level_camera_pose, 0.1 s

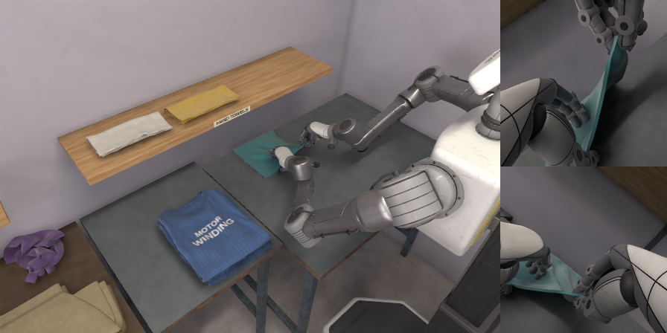R 237 1031 1274, -27 93 25, -68 -37 64, 0, tips 19 50 133, 26 63 136, 7 54 133, -11 53 131. L 127 1111 1244, -19 89 41, 38 45 -81, 43, tips 14 -22 134, 25 -81 135, 6 -81 136, -11 -82 131. Base. Camera 1139, 0 67 74, 100 0 0
R559758569473593525432463564000t500500500i500500500m500500500r500500500 L532778561481589541538545419043t500500500i500500500m500500500r500500500 B500500500

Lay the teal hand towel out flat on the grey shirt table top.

Rt501516493i497484494m500498499 L529778563481589541539545420045t500503500r500501500
